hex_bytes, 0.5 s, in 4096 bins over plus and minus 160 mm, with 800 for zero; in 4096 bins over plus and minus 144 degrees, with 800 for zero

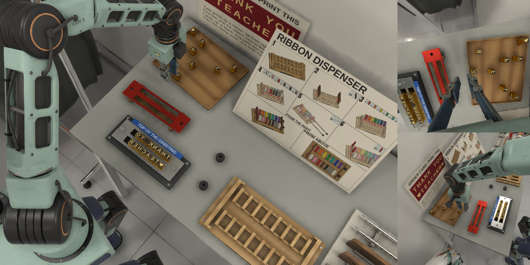R -54 1045 635, 1 100 -2, 55 1 83, 22. Camera 1129, 3 92 39, 100 -3 0

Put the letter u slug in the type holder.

81B98A8DF7FF80A7F9D69
